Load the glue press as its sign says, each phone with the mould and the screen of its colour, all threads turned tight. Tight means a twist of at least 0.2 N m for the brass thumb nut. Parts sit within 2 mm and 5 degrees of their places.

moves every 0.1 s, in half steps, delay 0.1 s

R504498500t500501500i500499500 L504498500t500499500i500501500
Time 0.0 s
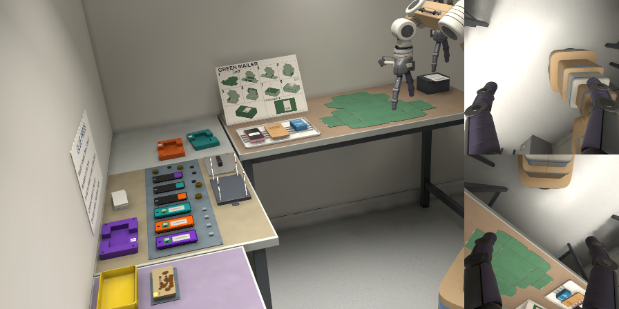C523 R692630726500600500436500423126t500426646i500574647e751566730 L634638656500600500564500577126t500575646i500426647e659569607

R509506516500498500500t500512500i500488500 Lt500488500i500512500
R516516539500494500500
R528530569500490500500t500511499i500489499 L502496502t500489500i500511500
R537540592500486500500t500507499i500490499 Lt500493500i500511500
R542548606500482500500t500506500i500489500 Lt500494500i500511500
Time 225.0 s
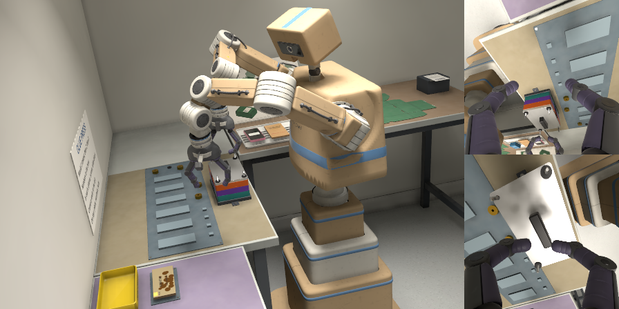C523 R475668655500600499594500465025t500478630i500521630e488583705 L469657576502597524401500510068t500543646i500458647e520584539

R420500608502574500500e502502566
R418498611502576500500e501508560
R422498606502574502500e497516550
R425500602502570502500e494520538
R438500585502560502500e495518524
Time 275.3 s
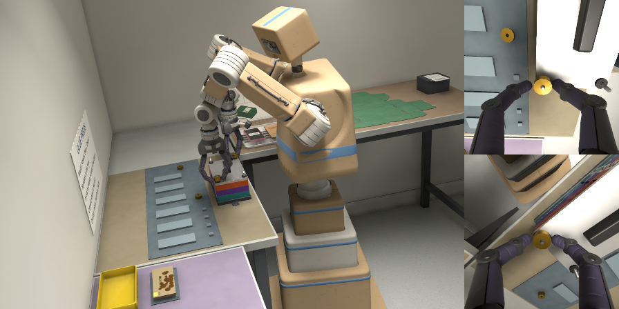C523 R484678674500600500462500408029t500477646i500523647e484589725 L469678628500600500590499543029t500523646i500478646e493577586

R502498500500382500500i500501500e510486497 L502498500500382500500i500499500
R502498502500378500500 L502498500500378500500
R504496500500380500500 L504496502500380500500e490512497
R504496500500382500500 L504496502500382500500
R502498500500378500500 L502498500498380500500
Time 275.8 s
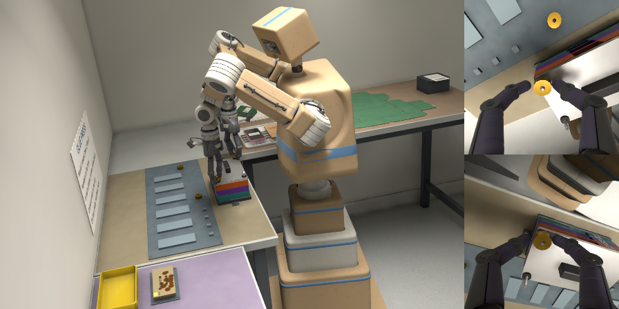C523 R484678674500600500564500423030t500476646i500523647e486585724 L469678628500600501504499600030t500524646i500477646e490580583

R502498500500382500500e510486495 L502498500498382500500
R502498500500382500500 L502498502500382500500
R502498502500380502500 L502498500500380500500
R502498502500378502500 L502498500500378500500e492514494
R502498502500380500500 L502498502500380500500
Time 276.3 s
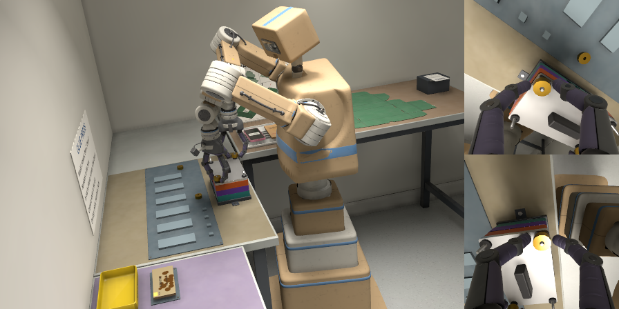C523 R484678674500600500598500521030t500476646i500523647e489582723 L469678628500600500413500550030t500524646i500477646e487584581

R502496500500382500500e514486493 L502496502500382500500
R502496500500380500500 L502496500500380500500
R502498500500378500500 L502498500500378500500
R502498502500380500500 L502498500500382500500e490514499
R502498502500378500500 L502498502500380500500
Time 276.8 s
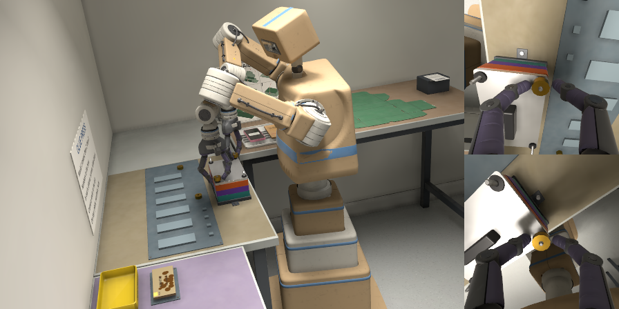C523 R484678674500600500526500596030t500476646i500523647e492579722 L469678628500600500415500447030t500524646i500477646e485588579

R504498500500380500500e514486491 L502498502500382500500
R504498500500380500500 L504498500500380500500
R502496502500382500500 L504498500500382500500e498504500
R502496502498382500500 L502498500500382500500e502494504
R502498502498382500500 L502498502500382500500
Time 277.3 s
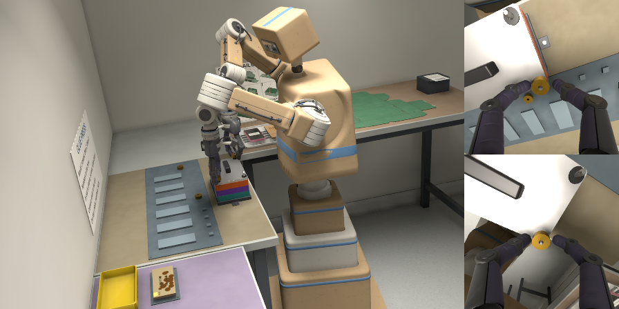C523 R484678674500600500427500568030t500476646i500523647e495575720 L469678628500600500507500400030t500524646i500477646e484590579

R502498500500380500500 L502496502500380500500e498504500
R500498500500384500500 L502498500502384500500e502498500
R502498500500394500500 L502498500502394500500
R502498502500422500500 L502496500500422500500
R502498500500460500500e508496494 L502498502500460500500
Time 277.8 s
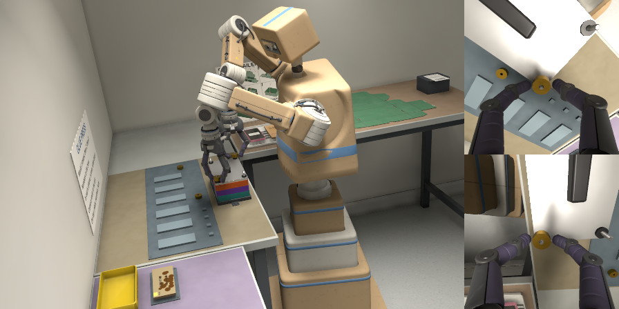C523 R484678674500600500401500486030t500476646i500523647e498573718 L469678628500600500582500443030t500524646i500477646e483590579

L502498502
hold
hold
hold
Rt500504500i500495500 L504498500500502500500t500495500i500505500
R502498502500504500500 L504498502500504500500
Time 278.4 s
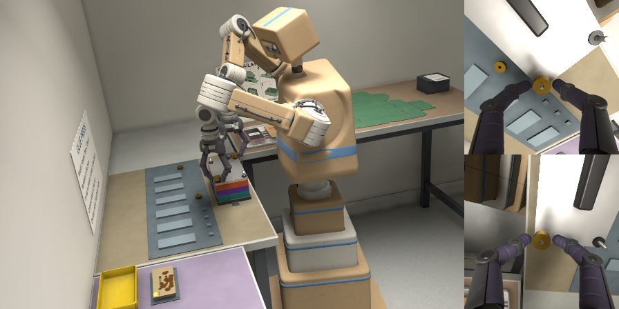C523 R484678674500600500403500476029t500477646i500523647e499572717 L469678628500600500587500451029t500523646i500477646e483591578

R502498502500508500500t500501500i500499500 L502498502500508500500t500498500i500502500
R502498502500518500500t500506498i500491497 L502498502500518500500t500495498i500508498
R502498500500556500500t500510496i500484494 L502498500500556500500t500491497i500513496e504490506
R502498500500598500500t500512496i500483493 L502498500500596500500t500490497i500513496
R502496500500616502500i500484494 L502496500500616500500i500512496
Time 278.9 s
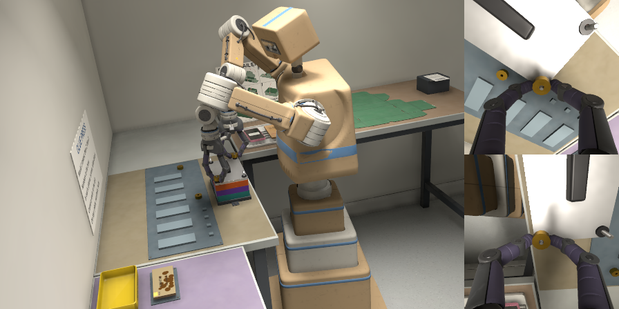C523 R484678674501600500400500505019t500481645i500517646e498573718 L469678628500600500569500428019t500518645i500482646e483590579

R502496500500622502500t500510497i500486495 L504496500500622500500t500493498i500511497e508484508
R502498500500624502500t500509497i500487495 L504496500500624502500t500494498i500509497
R502498500500622500500i500488496e488512509 L502496500500622502500t500496499i500508498
R500496500500620500500t500508497i500490496 L502498500500620500500t500497499i500506498
R500496500500622502500i500490497 L502498500498622500500t500498499i500505498e511484511
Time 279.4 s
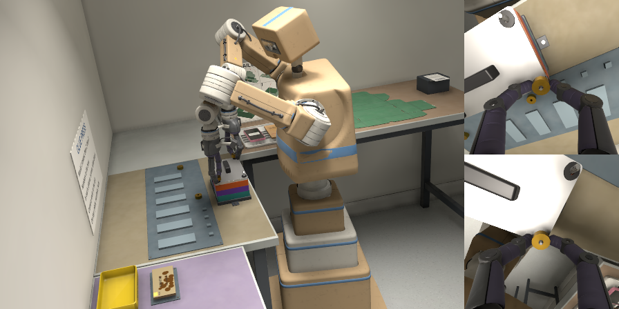C523 R484678674501600500469500595019t500481645i500517646e494577721 L469678628500600501458501409020t500518646i500481647e486586580

R500498500500624502500t500507498i500491497 L502498500498624500500t500499500i500503499
R500498502500626500500 L502498500500624502500
R500498502500626500500t500506498i500492497e488512507 L502498500500624500500i500505499e510484507
R498498502500622500500 L502496500500620500500t500497499
R500498502500624502500i500493497 L502496500500624500500t500498499i500504499
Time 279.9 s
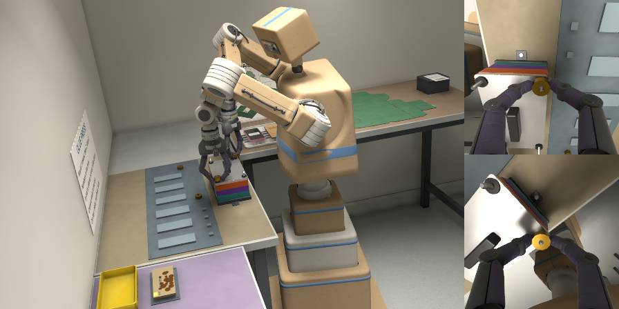C523 R484678674500600500572500569020t500481645i500517646e490580723 L469678628500600500400500498021t500519646i500481647e489581583

R500498504500622500500 L502498502500622500500i500503499
R500498504500622500500i500492497e490512503 L502498502500622502500t500498499i500502499e511484513
R500498504502622500500t500506498i500489497 L502498500500622502500t500499499
R502498504502624500500t500507498i500487496 L502498500500624500500t500498499i500503499
R502498504500624500500 L502498500500624500500t500496499i500505498e513488513
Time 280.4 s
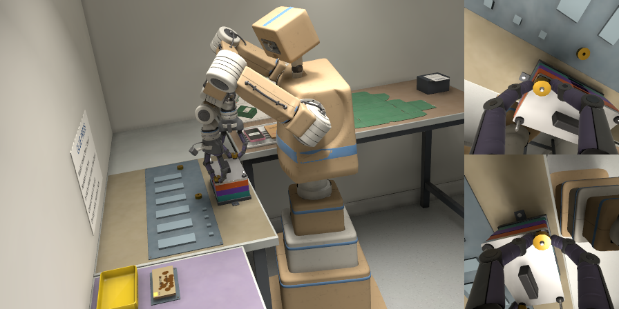C523 R484678674500600500594500466019t500482645i500518646e487584724 L469678628500600500454500589022t500520646i500481646e492578585

R502498504500622500500 L504496502500620500500t500492498i500509497
R502498504500622500500t500506498i500489496e492512502 L504496502500620502500t500491497i500511496e502498504
R502498502500622500500t500505499i500490497 L504498500500622500500i500510497
R502498502500622500500t500504499i500491497 L504498500500622500500t500493497i500509497e494506496
R502498502500624500500t500503499 L504496500500624500500t500494498i500508498
